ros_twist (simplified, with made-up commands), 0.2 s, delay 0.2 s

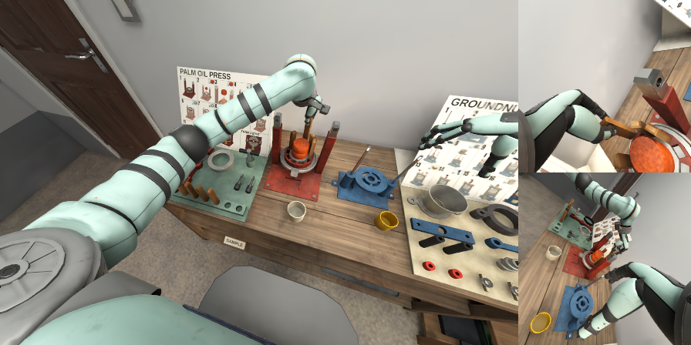R 466 -254 293, -1 0 -100, 50 87 0, 81, tips 13 -10 103, 18 89 104, 3 90 105. L 635 26 198, 1 -1 -100, -95 31 -1, 2, tips 13 -29 104, 13 -48 105, 6 -38 53. Base. Head 18 46. Camera 151 23 568, 54 21 -82, 30 -95 -5

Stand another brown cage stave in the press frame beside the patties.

right_twist: {linear: {x: 0.000, y: 0.000, z: 0.000}, angular: {x: 0.00, y: 0.00, z: 0.00}}
right_gripper: {position: 0.081}
right_thumb: {thumb_x: 0.000, thumb_y: 0.000, thumb_z: 0.000}
right_index: {index_x: 0.000, index_y: 0.000, index_z: 0.000}
right_middle: {middle_x: 0.000, middle_y: 0.000, middle_z: 0.000}
left_twist: {linear: {x: -0.001, y: -0.001, z: -0.003}, angular: {x: 0.00, y: 0.00, z: 0.00}}
left_gripper: {position: 0.000}
left_thumb: {thumb_x: 0.000, thumb_y: 0.000, thumb_z: 0.000}
left_index: {index_x: 0.000, index_y: 0.000, index_z: 0.000}
left_middle: {middle_x: 0.000, middle_y: 0.000, middle_z: 0.000}
cmd_vel: {linear: {x: 0.000, y: 0.000}, angular: {z: 0.00}}
head: {pan: 0.00, tilt: 0.00}
